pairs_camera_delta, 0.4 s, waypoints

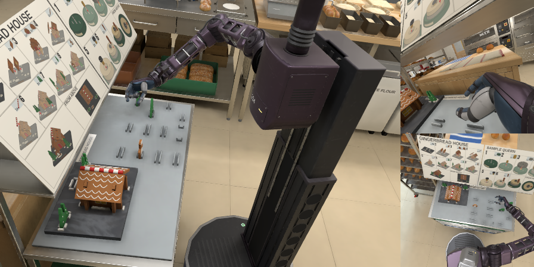R -251 -124 1252, -18 89 -41, -97 -22 -6, 16, tips 13 19 105, 13 60 105, 6 36 62, -9 34 56, -18 33 50. Base. Camera 855, 11 -77 -63

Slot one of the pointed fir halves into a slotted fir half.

position x=+54 y=-47 z=+94 rotation rx=-10.1 ry=+1.4 rz=-2.3 grip=-1 thumb thumb_x=+0 thumb_y=+0 thumb_z=+0 index index_x=+0 index_y=+0 index_z=+0 middle middle_x=+0 middle_y=+0 middle_z=+0 ring ring_x=+0 ring_y=+0 ring_z=-1 little little_x=+0 little_y=+0 little_z=+0 | base forward=+0 left=+0 turn_left=+0.0
